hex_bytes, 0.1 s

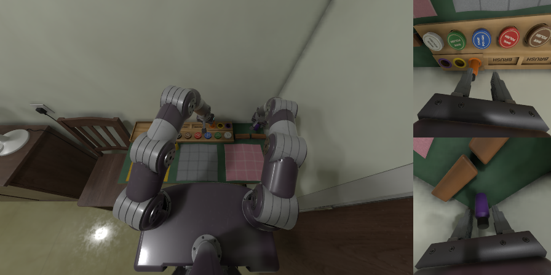R 359 779 597, 21 93 31, -84 0 55, 45. L 3 717 564, 10 92 37, -97 0 25, 42. Base. Head 0 58. Camera 846, 0 85 53, 100 0 0

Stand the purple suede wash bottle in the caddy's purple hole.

8027FE8168008008008588AE8AB7C27EC7F77C68CA800800800800800
